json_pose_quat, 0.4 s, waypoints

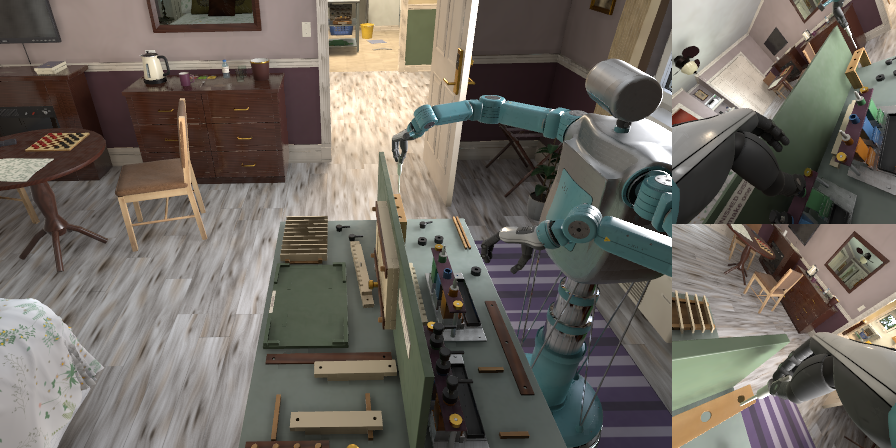R 586 -428 299, 1 0 -100, 54 -84 0, 4, tips 15 38 125, 21 56 126, 4 57 126. L 422 308 353, 18 -11 -98, -82 53 -21, 49, tips 15 -15 124, 21 -79 125, 4 -79 125. Base. Camera 819 1215 1050, 1 -84 -54, -100 0 -2
{"right": {"position": [0.586, -0.428, 0.299], "rotation": [0.000, -0.959, -0.283, -0.004], "gripper": 0.004, "thumb": [0.015, 0.038, 0.125], "index": [0.021, 0.056, 0.126], "middle": [0.004, 0.057, 0.126]}, "left": {"position": [0.422, 0.308, 0.353], "rotation": [0.050, -0.477, 0.872, -0.093], "gripper": 0.049, "thumb": [0.015, -0.015, 0.124], "index": [0.021, -0.079, 0.125], "middle": [0.004, -0.079, 0.125]}, "base": [0.000, 0.000, 0.000]}

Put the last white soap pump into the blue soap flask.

{"right": {"position": [0.552, -0.276, 0.337], "rotation": [0.001, -0.887, -0.463, -0.002], "gripper": 0.000, "thumb": [0.016, 0.045, 0.123], "index": [0.021, 0.053, 0.125], "middle": [0.004, 0.054, 0.125]}, "left": {"position": [0.419, 0.329, 0.355], "rotation": [0.052, -0.493, 0.864, -0.092]}}
